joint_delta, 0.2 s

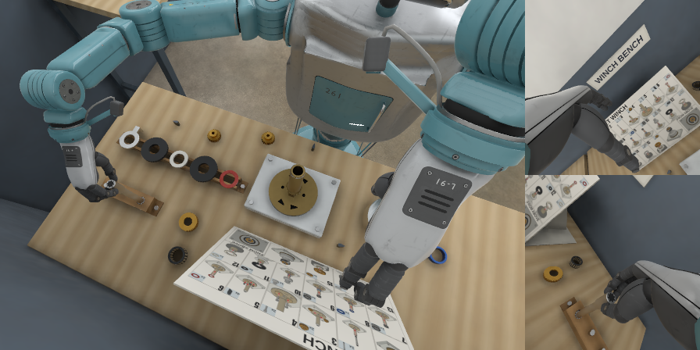R joints 100 66 -70 77 91 -72 -9, 603 -433 168, 0 0 -100, 94 34 0, 13, tips 15 33 123, 24 62 125, 6 60 124. L joints 141 13 -82 67 88 -98 53, 559 62 411, 0 0 -100, -100 0 0, 96, tips 15 12 123, 21 -106 124, 4 -106 125. Torso joints 215. Base. Camera 643 -20 725, -32 -17 -93, -39 92 -4

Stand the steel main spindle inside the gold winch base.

R520491509488498473500487t502513496i498491497m500495498 L500501500502500500501500 B500500500
